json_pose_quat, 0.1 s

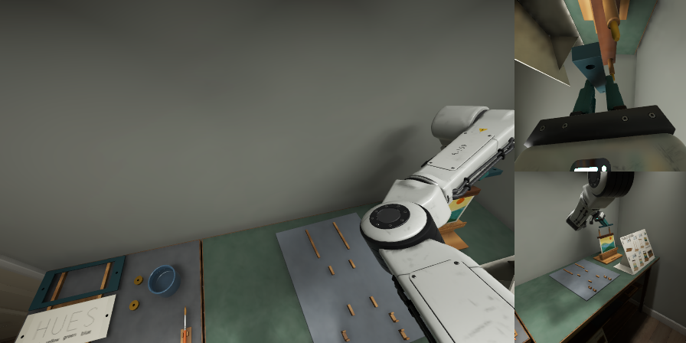R 899 -425 317, -4 -72 -69, 94 21 -27, 23. Base. Camera 522 195 721, 68 0 -73, 1 -100 0
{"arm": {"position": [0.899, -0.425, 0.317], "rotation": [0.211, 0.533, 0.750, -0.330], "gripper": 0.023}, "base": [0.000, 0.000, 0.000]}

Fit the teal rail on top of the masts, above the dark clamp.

{"arm": {"position": [0.905, -0.424, 0.315], "gripper": 0.013}}
